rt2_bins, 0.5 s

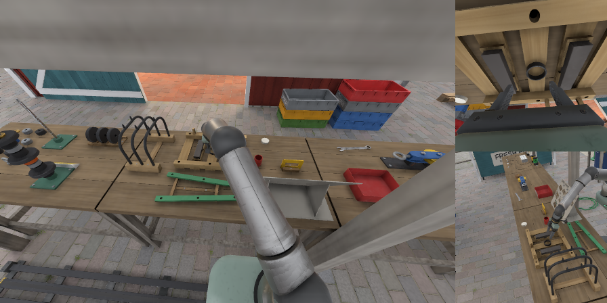R 723 296 921, 44 0 -90, 1 100 0, 76. Base. Camera 13 157 1600, 70 6 -72, 8 -100 0

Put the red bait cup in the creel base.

0 113 33 142 127 142 127 79 128 128 128
